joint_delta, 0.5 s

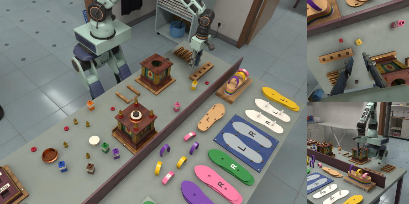R joints -28 41 -8 84 6 57 18, 552 219 933, -1 -1 -100, 0 -100 1, 37. Torso joints 355. Base. Camera 1030 -713 1746, -41 52 -75, 73 68 6

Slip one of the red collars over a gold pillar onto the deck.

R486686508248511558540500 B500500500
